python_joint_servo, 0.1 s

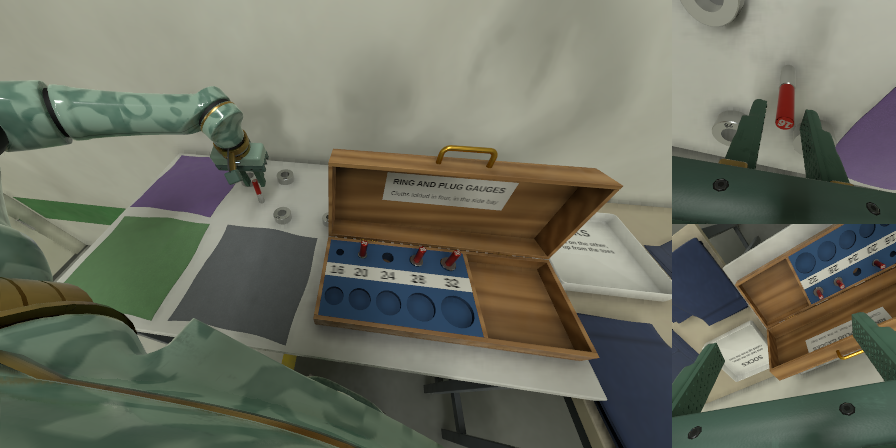R joints 169 42 -102 101 -93 144 -173, 295 -199 500, 12 1 -99, 0 100 1, 110. L joints 117 71 -121 108 -124 80 -143, 488 409 79, 23 9 -97, -34 94 1, 30. Torso joints 309. Base. Head 23 52. Camera 147 29 478, 57 24 -78, 39 -92 0
right.servo_j([2.957, 0.726, -1.775, 1.755, -1.628, 2.519, -3.012])
right.gripper.move(0.110)
left.servo_j([2.038, 1.237, -2.117, 1.890, -2.172, 1.395, -2.493])
left.gripper.move(0.030)
torso.move(0.309)
base.move(0.000, 0.000, 0.000)
head.move(0.398, 0.901)

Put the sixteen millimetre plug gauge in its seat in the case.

left.servo_j([1.996, 1.227, -2.118, 1.874, -2.178, 1.346, -2.467])
head.move(0.397, 0.903)
